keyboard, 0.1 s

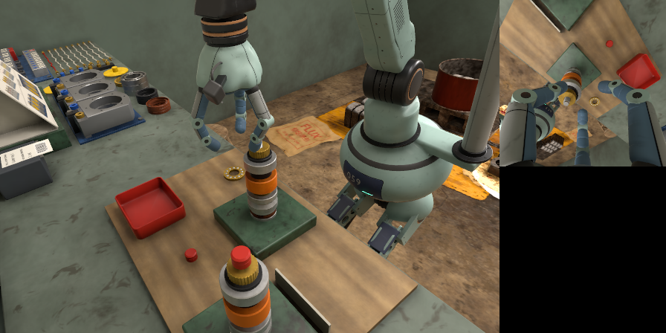R -41 272 448, -1 100 0, -78 0 62, 54, tips 0 -35 146, 31 17 147, -31 18 147. Base. Camera 1365, -4 60 80, 100 7 0

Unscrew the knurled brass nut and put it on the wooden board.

> d6 r10 w3 e4 x1
